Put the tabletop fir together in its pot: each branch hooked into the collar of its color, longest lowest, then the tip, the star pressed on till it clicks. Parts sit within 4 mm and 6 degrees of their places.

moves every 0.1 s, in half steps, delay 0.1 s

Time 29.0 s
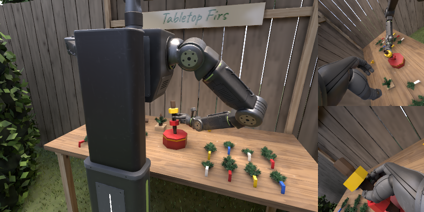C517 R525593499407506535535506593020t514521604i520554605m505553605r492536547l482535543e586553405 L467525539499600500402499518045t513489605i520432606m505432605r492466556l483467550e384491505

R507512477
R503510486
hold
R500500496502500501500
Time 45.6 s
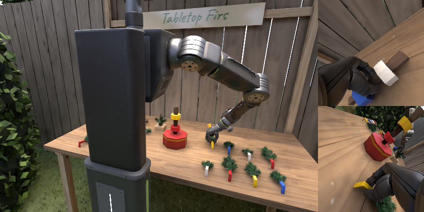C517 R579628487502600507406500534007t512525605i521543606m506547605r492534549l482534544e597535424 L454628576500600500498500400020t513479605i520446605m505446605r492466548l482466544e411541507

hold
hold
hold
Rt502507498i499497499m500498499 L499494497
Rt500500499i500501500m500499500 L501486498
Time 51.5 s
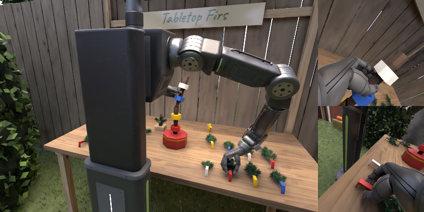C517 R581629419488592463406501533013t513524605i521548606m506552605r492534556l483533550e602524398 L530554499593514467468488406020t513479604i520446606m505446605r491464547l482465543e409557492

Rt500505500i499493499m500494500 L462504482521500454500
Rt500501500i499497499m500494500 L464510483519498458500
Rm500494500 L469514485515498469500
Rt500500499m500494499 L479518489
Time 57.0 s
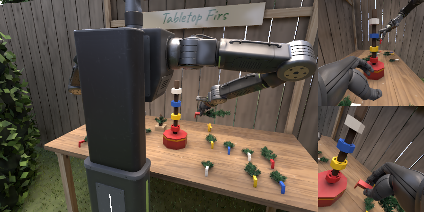C517 R555579477484595528514474596007t512526605i520545606m506546605r491536547l482535543e604509396 L465600512521573436403522492046t513490605i520432606m506432605r491466556l482467550e387543493

R465544553470530500500 L438546520532538517500
R468548547467524502500 L439546523532538517500
R464550539468518504500i498491496m499492496 L438548524532538517500
R462550534472514504500 L438546524532536517500e511486520
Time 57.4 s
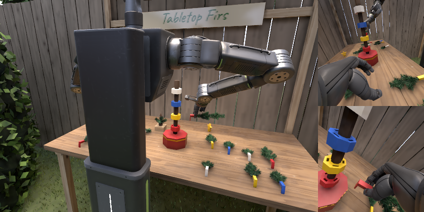C517 R550586485487598515529490595007t512526605i520545606m506546605r491536547l482535543e604514417 L455608516502585447402512515046t513490605i520432606m506432605r491466556l482467550e389541495

R459546526 L446540521528532516500e510486519
R462536519 L456532519523526514500
R472524510496502500500 L472520510
hold
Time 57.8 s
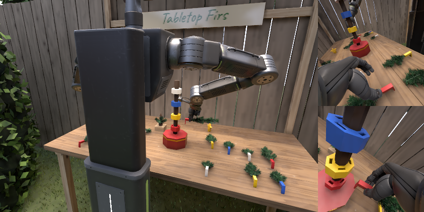C517 R544593489486599505533500594007t512526605i521545606m506546605r491536547l482535543e601518429 L446615520488591460405501532046t513490605i520432606m506432605r491466556l482467550e390540498

L494502500
R498500499 L498500499502502501500
hold
hold
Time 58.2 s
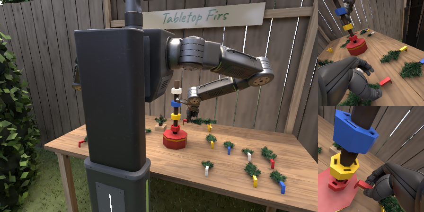C517 R543594490485599505534501594007t512526605i521545606m506546605r491536547l482535543e601519430 L445615520485591462406499535046t513490605i520432606m506432605r491466556l482467550e390540498

hold
L499498497
Rt504517495
R502500496
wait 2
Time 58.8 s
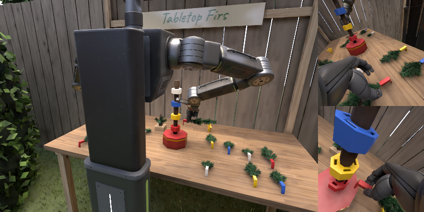C517 R543594490485599505534500594007t513526605i521545606m506546605r491536547l482535543e601519430 L445615520485592462406499535046t513490605i520432606m506432605r491466556l482467550e390539498

hold
hold
R485498505500504496500e491504527 L502514490t499495500i500505500m500505500
R472496510499508493500e480510550 L503528482
R460496514499512493500e472516564 L504544476503500499500i500505500m500505500
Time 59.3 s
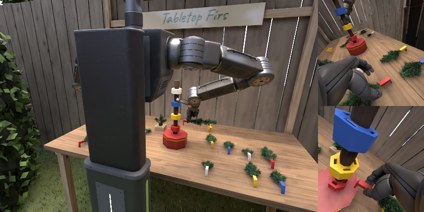C517 R542594490487599505535500594007t513526605i521545606m506546605r491536547l482535543e600519432 L445617519485592462406499535039t512487605i520435606m505436605r491466556l482467550e390540498

R458498513499512493500 L502552473t500496500i500506500m500505500
R467502508499508493500 L502550475t500496500i500506500m500505500
R481508503 L499546476t500496500i500506500m500505500
R491514501 L498538480t500495500i500506500m500505500
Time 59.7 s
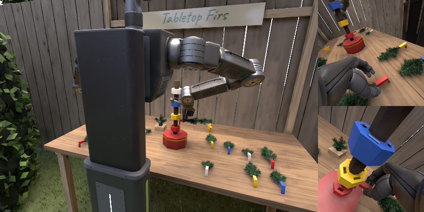C517 R537595492490599504540500592007t513526605i521545606m506546605r491536547l482535543e596522440 L446624516486592463406499535030t512483605i520441606m505441605r491466556l482467550e392544496

R498522499500502500500 L496530483t500495500i500506500m500505500
R499528497 L496520488t500495500i500506500m500505500
R501532498 Lt500495500i500507500m500505500
R499536497 Lt500495500i500507500m500505500
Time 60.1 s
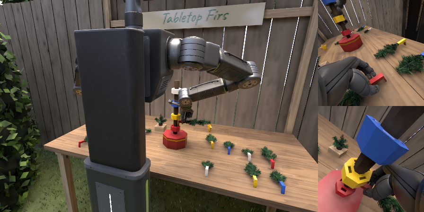C517 R536598492491599504541500591007t513526605i521545606m506546605r491536547l482535543e595525441 L445629514486592463406499535018t512478605i520448606m505446605r491466556l482467550e393546495

R501536498 Lt500495500i500507500m500505500
R501528498 Lt500495500i500507500m500505500
Lt500499500i500502499m500506500
Rt502517494i497492497 Lm500506500
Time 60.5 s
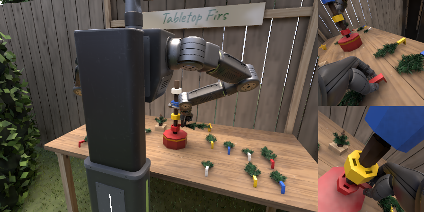C517 R536603492491599504541500591007t513526605i521545606m506546605r491536547l482535543e594527441 L445629514486592463406499535009t513475605i521454607m505452606r491466556l482467550e393546495

Lt500493498i499505498m500501499
Lt501486496i498507498m499502497r500500499l501500499
Lt502481494i498509497m499505496r500500497l501500498
Lt502481494i497510497m499507496
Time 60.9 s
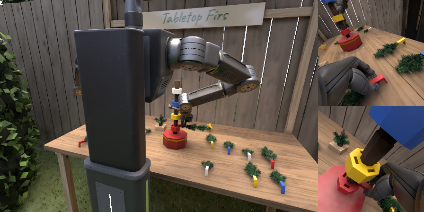C517 R536604492491599504541500591007t513526605i520545606m506546605r491536547l482535543e594527441 L445629514486592463406499535008t512474605i520454606m505453605r491466555l482467550e393546495

Ll501500498
L503498499r500500498l501500498
L504500500i498511496r500500498
hold
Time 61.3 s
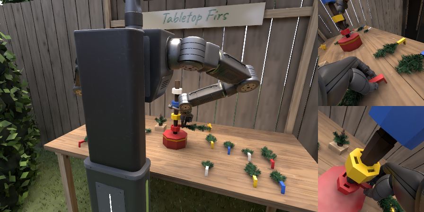C517 R536604492491599504541500591007t513526605i520545606m506546605r491536547l482535543e594527441 L445629514486592463406499535007t512473605i520455606m505453605r492466552l483467547e393546495

Lr500500498l500500498
hold
hold
Rt501509498i499496499m499496498 L499494497r500499498l500499498
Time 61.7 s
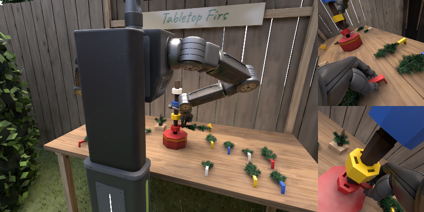C517 R536604492491599504541500591007t513526605i520545606m506546605r491536547l482535543e594527441 L445629514486592463406499535007t512474605i522455606m505453605r492467550l482467545e393546495

Rt499500500i500499500m500499500 L499486497
Rt500499500i500501500m500501500 L498468499
Rt500499500i500502500m500502500 L497448503500498500500
Rt501498500i500503500m500503500 L493434512502492501500m500508496r500499499l500499499
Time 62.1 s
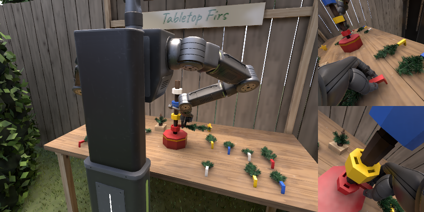C517 R536604492491599504541500591010t512524605i520546606m506548606r491536547l482535543e594527441 L445625514486592463406499535007t511474605i522456606m505453605r492466548l482466544e391544495

R501496498t501498500i500503500m500503500 L485426522502484501500
R504486495t500493500i500512500m500510500r500500501l500499503e504486502 L476426531504478502500
R511472494t500489499i499514499m500514499r500498505 L469426539504474502500
R527452492500496500500t500486499i500518499m499517499r500499504l501499505 L463430543504472502500t504482494r500499499
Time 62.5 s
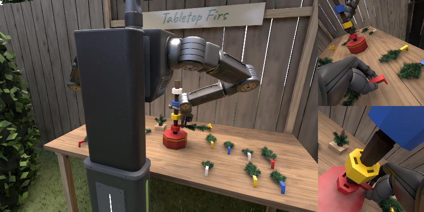C517 R537601492491599504541500591030t513516605i520559606m506559605r491535550l481534545e594526441 L442613519489593464403498523007t511474605i522456606m506453605r492465548l482465543e384537495

R542440491499492502500t500491500 L458434543504470502500
R557442493498480504500t500497500i500507500r501498503l500500502 L454438544504470502500
R568454493498470506500r501498503l500500501 L451440545504470502500
R570468492497462507500l500500501 L449442546506470502500
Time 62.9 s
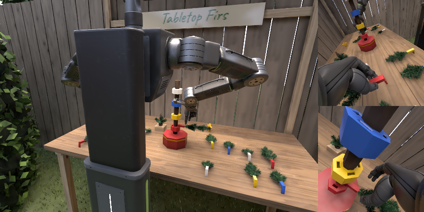C517 R545594491489599502533501594045t513510605i520568605m505568605r492533553l482534548e600517432 L436605526493593464401496509007t512474605i522456606m506453605r492464547l482465543e377530493

R568472491496456509500r500501502l501499502 L448442548506470502500
R560472486496454509500 L446444547506470502500
R552468478496452509500l500500501 L446444547506468502500t505482494i496510496
R543466468496452509500e514458424 L449444546506468502500
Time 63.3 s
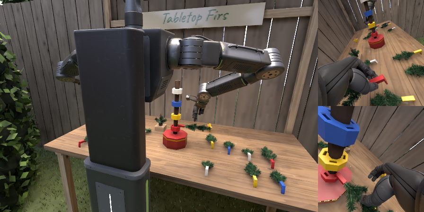C517 R554590489485599496509505599045t513511604i520568605m505568605r492534555l482533550e605509419 L428596533498594466400495493007t512474605i521456606m506453605r492464547l482465543e372524490

R536464461498454510500e510466424 L452444543506470502500
R527466459498460510500e505480431 L461448538504474502500
R521470465499466508500e502488442 L469456528504480502500
R512480477 L480472518502486501500
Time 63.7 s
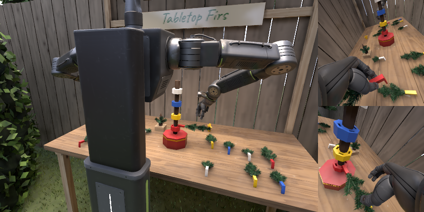C517 R559585483482598491486506599045t513511604i520568605m505568605r492534555l482533550e606505408 L421588540502595468403495478007t513474605i520455606m506453605r492464547l482465543e369519488

R505488487501488503500 L490484509
hold
hold
hold
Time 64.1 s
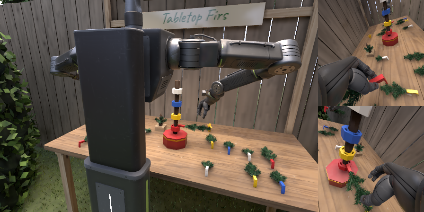C517 R560583482481598491481506598045t513511604i520568605m505568605r492534555l482533550e606505405 L420586541503595469403495475007t513474605i520455606m506453605r492464547l482465543e369518488

hold
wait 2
B500498500
B500491500
B500480500
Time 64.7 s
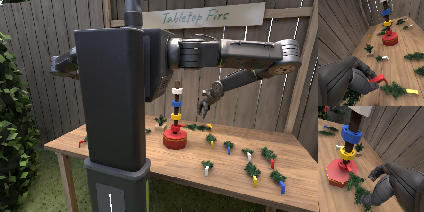C517 R560583481481598491481506598045t513511604i520568605m505568605r492534555l482533550e607505404 L420586541503595469403495475007t513474605i520455606m506453605r492464547l482465543e370518487

B499469500
B499460499
B499451499
B498444500
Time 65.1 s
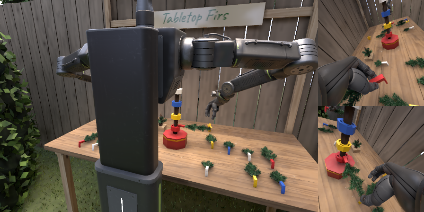C517 R576583475481598491481506598045t513511604i520568605m505568605r492534555l482533550e622505398 L437586535503595469403495475007t513474605i520455606m506453605r492464547l482465543e385518482

B498439500
B498436499
B499434499
B498433500
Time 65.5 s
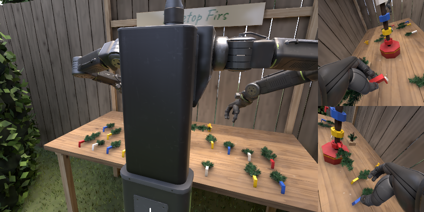C517 R605583464481598491481506598045t513511604i520568605m505568605r492534555l482533550e647505388 L465586524503595469403495475007t513474605i520455606m506453605r492464547l482465543e411518472

B498434500
B498438499
B499443499
B499450500
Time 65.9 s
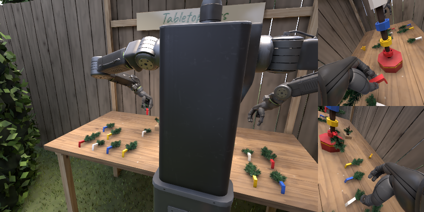C517 R627584455481598491481505598045t513511604i520568605m505568605r492534555l482533550e672505378 L488586515502595469403494475007t513474605i520455606m506453605r492464547l482465543e436518462

B499458500
B499467499
B499477499
B500488500
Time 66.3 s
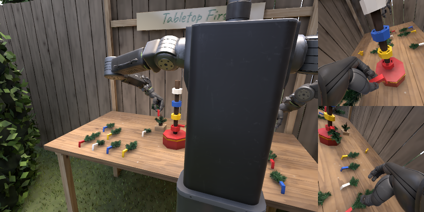C517 R642584449481598491482505598045t513511604i520568605m505568605r492534555l482533550e686505373 L502586510502595469403494475007t513474605i520455606m506453605r492464547l482465543e450518457

hold
hold
hold
hold
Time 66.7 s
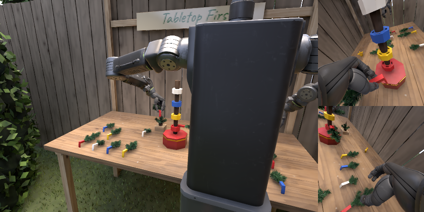C517 R641583450481598491481506598045t513511604i520568605m505568605r492534555l482533550e687505373 L501586510503595469403495475007t513474605i520455606m506453605r492464547l482465543e450518457

hold
R504506495499494502500 L502480494503492497500
R503514497498486504500 L499466493506482492500
R503524497498476504500e499508517 L497452492510470487500
